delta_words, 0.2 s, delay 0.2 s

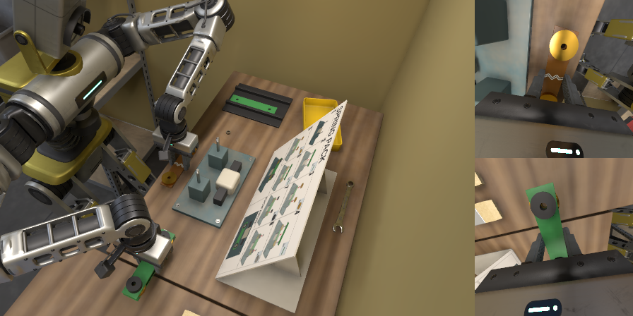R -174 761 317, 0 100 0, -92 0 40, 35. L -146 803 632, 0 100 0, -92 0 39, 35. Base. Camera 823, 2 78 63, 100 -2 0

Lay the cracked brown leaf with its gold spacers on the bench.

R up 1 close 10 L left 1 down 7 tipaway 0 close 10 B500500500
